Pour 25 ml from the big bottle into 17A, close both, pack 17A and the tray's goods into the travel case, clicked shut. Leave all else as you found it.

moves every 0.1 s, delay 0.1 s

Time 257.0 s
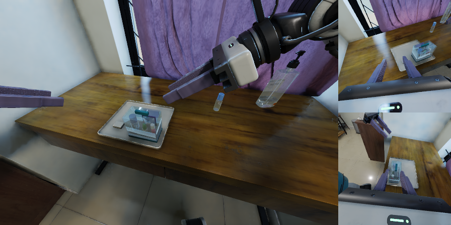C542 R497540311424562520525500597040e616523278 L417545314539557572588500452059e361536203 E494542

hold
hold
hold
hold
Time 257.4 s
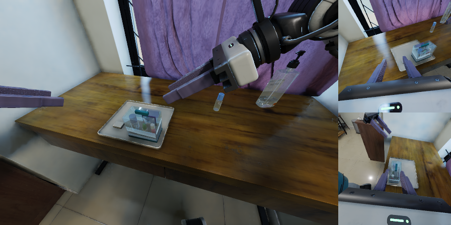C542 R497540311424562520525500597040e616523278 L417545314539557572588500452059e361536203 E494542

hold
hold
hold
hold
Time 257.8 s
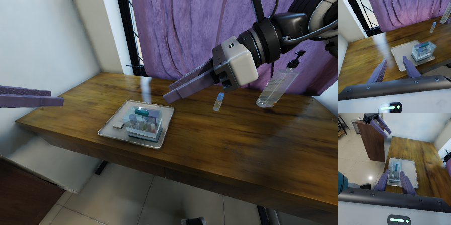C542 R497540311424562520525500597040e616523278 L417545314539557572588500452059e361536203 E494542

hold
hold
hold
hold
